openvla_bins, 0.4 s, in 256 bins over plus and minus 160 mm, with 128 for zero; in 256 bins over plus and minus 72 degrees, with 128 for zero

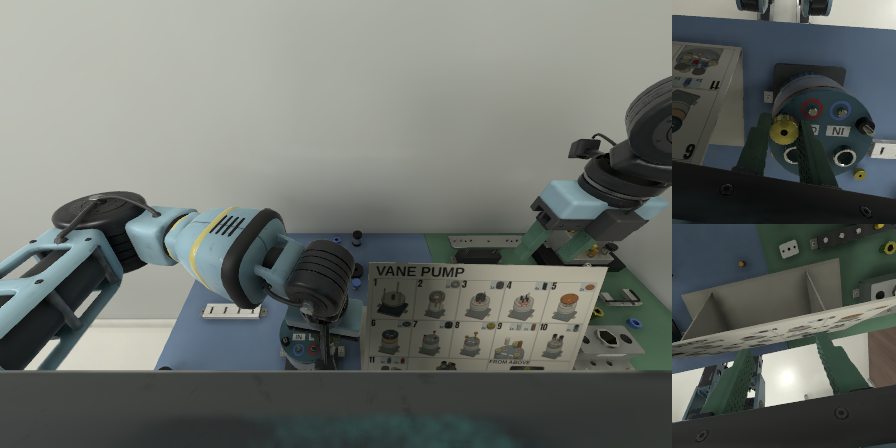R 330 44 378, 0 70 72, 100 1 -1, 60. L -16 210 444, 1 70 72, -99 -11 12, 25. Base. Head 0 46. Camera 623, 0 -70 -72

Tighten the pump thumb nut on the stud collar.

128 128 128 128 128 128 140 128 128 128 128 143 143 48 128 128 128 128 128
